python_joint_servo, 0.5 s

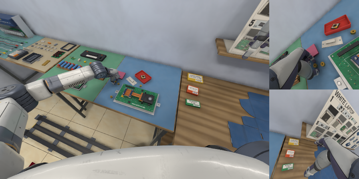R joints 138 82 -102 120 -106 114 -103, 410 -450 367, 0 0 -100, 62 -79 0, 96, tips 15 -12 123, 21 106 124, 4 106 125, -13 107 122, -28 104 102. L joints 68 36 -85 93 48 -53 41, 610 92 15, 0 0 -100, -90 43 0, 13, tips 15 -27 124, 15 -66 125, 6 -43 74, -10 -40 66, -21 -39 60. Torso joints 682. Base. Head -5 54. Camera 123 -6 564, 59 -5 -81, -9 -100 0
right.servo_j([2.410, 1.431, -1.777, 2.099, -1.843, 1.996, -1.793])
right.gripper.move(0.096)
right.move_thumb(0.015, -0.012, 0.123)
right.move_index(0.021, 0.106, 0.124)
right.move_middle(0.004, 0.106, 0.125)
right.move_ring(-0.013, 0.107, 0.122)
right.move_little(-0.028, 0.104, 0.102)
left.servo_j([1.182, 0.625, -1.482, 1.625, 0.835, -0.925, 0.723])
left.gripper.move(0.013)
left.move_thumb(0.015, -0.027, 0.124)
left.move_index(0.015, -0.066, 0.125)
left.move_middle(0.006, -0.043, 0.074)
left.move_ring(-0.010, -0.040, 0.066)
left.move_little(-0.021, -0.039, 0.060)
torso.move(0.682)
base.move(0.000, 0.000, 0.000)
head.move(-0.089, 0.941)

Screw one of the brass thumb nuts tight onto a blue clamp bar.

left.gripper.move(0.002)
left.move_thumb(0.015, -0.034, 0.124)
left.move_index(0.016, -0.058, 0.125)
left.move_middle(0.006, -0.044, 0.074)
